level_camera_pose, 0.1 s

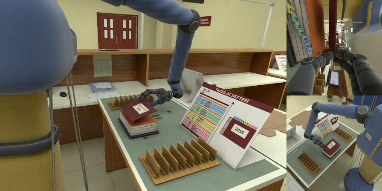R 9 400 1069, -92 6 -38, -8 -100 3, 0, tips 0 -11 176, 15 9 178, -15 10 178. Base. Camera 1333, 1 33 94, 100 -3 0
R502600517408506462492400503000t500500500i500500500m500500500 B500500500

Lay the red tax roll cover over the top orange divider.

R502601517408506462492400502000t500522489i500482491m500478489
